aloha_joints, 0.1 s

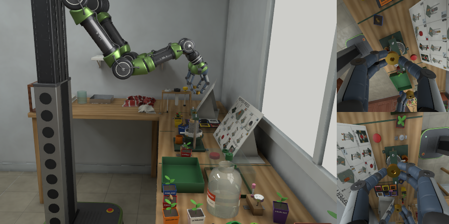R joints -15 27 87 -9 -76 -167, 671 -86 1145, 0 0 -100, -100 -1 0, 21, tips 0 -20 146, 12 18 147, -12 19 146. L joints -13 28 86 9 -75 167, 668 69 1145, -1 0 -100, 89 -45 0, 21, tips 0 20 145, 12 -19 147, -12 -18 147. Torso joints 836. Base. Camera 490 -1621 1451, 2 96 -27, 100 -1 3
[-0.225, 0.485, 1.509, 0.163, -1.317, 2.910, 0.17, 0.000, 0.020, 0.145, 0.012, -0.019, 0.147, -0.012, -0.018, 0.147, -0.253, 0.478, 1.521, -0.162, -1.318, -2.909, 0.17, 0.000, -0.020, 0.146, 0.012, 0.018, 0.147, -0.012, 0.019, 0.146, 0.836, 0.000, 0.000, 0.000]

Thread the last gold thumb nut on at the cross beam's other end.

[-0.222, 0.444, 1.400, 0.184, -1.162, 2.872, 0.05, 0.000, 0.013, 0.143, 0.012, -0.012, 0.144, -0.012, -0.011, 0.145, -0.254, 0.441, 1.408, -0.179, -1.167, -2.863, 0.05, 0.000, -0.011, 0.142, 0.012, 0.010, 0.145, -0.012, 0.012, 0.144, 0.836, 0.000, 0.000, 0.000]
